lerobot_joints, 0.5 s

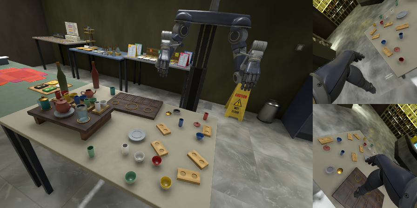R joints 54 28 -46 121 30 -100 0, 438 -239 289, 0 0 -100, 98 19 0, 96, tips 15 -12 123, 21 106 124, 4 106 125, -13 107 122, -28 104 102. L joints 52 27 -43 121 29 -101 -2, 439 240 289, 0 0 -100, -98 20 0, 96, tips 15 12 123, 21 -106 124, 4 -106 125, -13 -107 122, -28 -104 102. Torso joints 717. Base. Camera 1340 -94 560, -85 -17 -49, -25 97 9
{"right_j1.pos": 54.4, "right_j2.pos": 27.6, "right_j3.pos": -46.4, "right_j4.pos": 121.4, "right_j5.pos": 29.5, "right_j6.pos": -100.3, "right_j7.pos": -0.1, "right_grip.pos": 100, "right_thumb_x.pos": 14.9, "right_thumb_y.pos": -12.0, "right_thumb_z.pos": 123.1, "right_index_x.pos": 21.1, "right_index_y.pos": 105.7, "right_index_z.pos": 124.2, "right_middle_x.pos": 3.9, "right_middle_y.pos": 106.3, "right_middle_z.pos": 125.3, "right_ring_x.pos": -12.5, "right_ring_y.pos": 106.7, "right_ring_z.pos": 121.6, "right_little_x.pos": -28.2, "right_little_y.pos": 104.4, "right_little_z.pos": 102.2, "left_j1.pos": 52.0, "left_j2.pos": 26.9, "left_j3.pos": -42.8, "left_j4.pos": 120.8, "left_j5.pos": 29.2, "left_j6.pos": -101.1, "left_j7.pos": -2.4, "left_grip.pos": 100, "left_thumb_x.pos": 15.0, "left_thumb_y.pos": 12.0, "left_thumb_z.pos": 123.1, "left_index_x.pos": 21.1, "left_index_y.pos": -105.6, "left_index_z.pos": 124.2, "left_middle_x.pos": 4.0, "left_middle_y.pos": -106.2, "left_middle_z.pos": 125.3, "left_ring_x.pos": -12.6, "left_ring_y.pos": -106.9, "left_ring_z.pos": 121.5, "left_little_x.pos": -28.2, "left_little_y.pos": -104.4, "left_little_z.pos": 102.2, "t1.pos": 716.6, "forward.pos": 0.0, "left.pos": 0.0, "turn_left.pos": 0.0}

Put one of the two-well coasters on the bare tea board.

{"right_j1.pos": 54.3, "right_j2.pos": 27.6, "right_j3.pos": -46.5, "right_j4.pos": 121.7, "right_j5.pos": 29.3, "right_j6.pos": -100.5, "right_j7.pos": 0.2, "right_grip.pos": 100, "right_thumb_x.pos": 14.9, "right_thumb_y.pos": -12.0, "right_thumb_z.pos": 123.1, "right_index_x.pos": 21.1, "right_index_y.pos": 105.6, "right_index_z.pos": 124.2, "right_middle_x.pos": 3.9, "right_middle_y.pos": 106.3, "right_middle_z.pos": 125.3, "right_ring_x.pos": -12.6, "right_ring_y.pos": 106.7, "right_ring_z.pos": 121.6, "right_little_x.pos": -28.2, "right_little_y.pos": 104.3, "right_little_z.pos": 102.2, "left_j1.pos": 52.3, "left_j2.pos": 26.7, "left_j3.pos": -42.6, "left_j4.pos": 121.0, "left_j5.pos": 29.3, "left_j6.pos": -101.1, "left_j7.pos": -2.6, "left_grip.pos": 100, "left_thumb_x.pos": 15.0, "left_thumb_y.pos": 12.0, "left_thumb_z.pos": 123.1, "left_index_x.pos": 21.1, "left_index_y.pos": -105.6, "left_index_z.pos": 124.2, "left_middle_x.pos": 4.0, "left_middle_y.pos": -106.2, "left_middle_z.pos": 125.3, "left_ring_x.pos": -12.6, "left_ring_y.pos": -106.9, "left_ring_z.pos": 121.5, "left_little_x.pos": -28.2, "left_little_y.pos": -104.4, "left_little_z.pos": 102.2, "t1.pos": 716.6, "forward.pos": 26.2, "left.pos": -112.0, "turn_left.pos": 4.3}
